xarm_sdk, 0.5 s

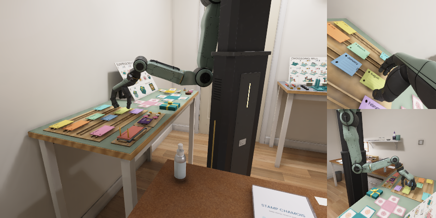R 307 431 46, -1 -1 -100, 78 63 -1, 59, tips 19 17 148, 31 95 150, 8 95 150, -13 48 80. Base. Camera -705 721 342, 84 -46 -30, -49 -87 -1
arm.set_servo_cartesian([307.3, 430.6, 46.3, -179.4, 0.0, 128.8])
arm.set_gripper_position(435)
arm.move_thumb(19.5, 16.6, 148.5)
arm.move_index(30.9, 94.6, 150.1)
arm.move_middle(8.2, 94.7, 150.0)
arm.move_ring(-13.5, 48.4, 79.6)
base.move(0.0, 0.0, 0.0)

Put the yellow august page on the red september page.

arm.set_servo_cartesian([307.3, 430.7, 24.9, -179.4, 0.0, 128.8])
arm.set_gripper_position(436)
arm.move_thumb(19.6, 16.3, 148.5)
arm.move_index(30.9, 94.2, 150.1)
arm.move_middle(8.1, 94.2, 149.9)
arm.move_ring(-13.5, 48.5, 78.9)
base.move(0.1, 0.0, 0.0)
